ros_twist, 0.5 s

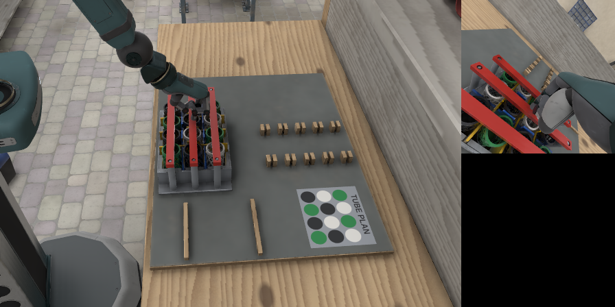R 510 -61 141, 1 0 -100, 99 -17 1, 0, tips 21 44 80, 17 46 124, 6 43 75. Base. Camera 372 -868 843, 20 67 -71, 96 -26 2

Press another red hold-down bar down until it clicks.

twist: {linear: {x: -0.003, y: 0.000, z: -0.038}, angular: {x: 0.00, y: 0.00, z: 0.00}}
gripper: {position: 0.000}
thumb: {thumb_x: 0.000, thumb_y: 0.000, thumb_z: 0.000}
index: {index_x: 0.000, index_y: 0.005, index_z: 0.001}
middle: {middle_x: 0.000, middle_y: 0.000, middle_z: 0.000}
cmd_vel: {linear: {x: 0.000, y: 0.000}, angular: {z: 0.000}}
